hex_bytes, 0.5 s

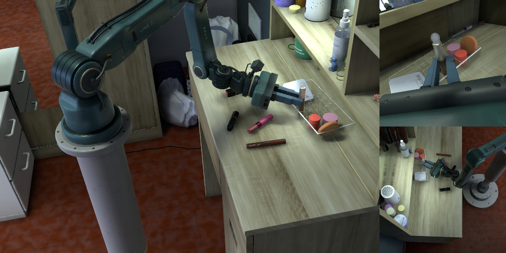R 233 766 1018, 93 21 -30, -31 0 -95, 15. Camera 825, -5 63 77, 100 9 0

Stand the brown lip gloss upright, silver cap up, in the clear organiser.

7D57FF80B800800800A39
